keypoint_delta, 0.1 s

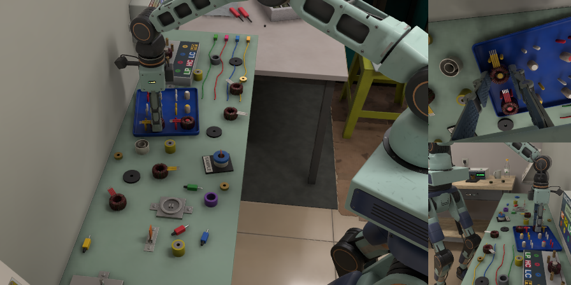R -147 896 1083, 0 100 0, -5 0 100, 39. Camera 933, 0 67 74, 100 -1 0

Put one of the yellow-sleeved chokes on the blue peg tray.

R500500500498500539502500462
